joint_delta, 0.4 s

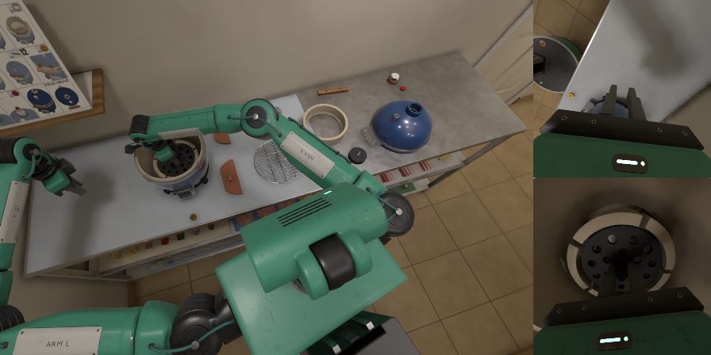R joints 101 -19 -115 46 -66 84 151, 639 177 105, -1 -13 -99, 100 -1 -1, 21. L joints 112 64 -100 92 -80 100 -49, 586 450 251, -1 0 -100, 97 23 -1, 19. Torso joints 577. Base. Camera 63 87 940, 37 -19 -91, -48 -87 -1

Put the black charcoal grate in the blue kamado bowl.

R490476487465496525491479 B500500500
